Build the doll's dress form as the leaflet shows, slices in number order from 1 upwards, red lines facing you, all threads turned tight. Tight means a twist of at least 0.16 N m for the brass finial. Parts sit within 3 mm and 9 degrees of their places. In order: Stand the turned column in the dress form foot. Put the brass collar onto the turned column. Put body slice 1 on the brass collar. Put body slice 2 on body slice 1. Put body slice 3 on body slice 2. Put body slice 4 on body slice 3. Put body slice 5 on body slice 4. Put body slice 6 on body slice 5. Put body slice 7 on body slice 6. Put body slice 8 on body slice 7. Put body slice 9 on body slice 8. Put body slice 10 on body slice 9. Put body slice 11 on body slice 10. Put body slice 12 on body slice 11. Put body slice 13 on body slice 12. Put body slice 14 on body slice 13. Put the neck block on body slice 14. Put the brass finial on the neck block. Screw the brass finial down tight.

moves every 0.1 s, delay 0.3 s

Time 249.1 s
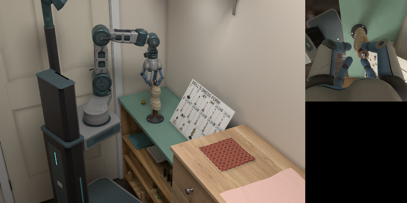C530 R502760750500600500594500466054t500463658i536500658m500536658r465500657e432683736

hold
R500490501t500512500i488500500m500488500r512500500
R499481505500499500500
R494482519500492500500t500504499i495500499m500495499r505500499
R488491534500484500500t500512495i481500493m500481493r518500493
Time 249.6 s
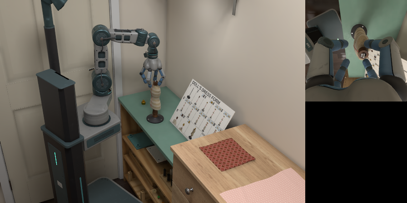C530 R502759750500600500594500466057t500462658i539500658m500539658r462500658e432683736

R483508545500475500500t500506499i493500498m500492498r507500498e495500509
R482523548500467500500t500513496i483500493m500482493r518500493
R483535546500461500500t500495502i506500503m500506503r494500503
R486542543501457500500i508500504m500509504
R488547539501456500500t500493503
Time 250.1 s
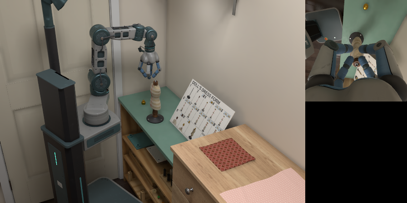C530 R496758767500600499600500500023t500478655i521500654m500520654r480500654e430683739

R488550536501455500500r495500502
R491553532501457500500
R494555528501459500500
R496556524501464500500
R496554522501471500500
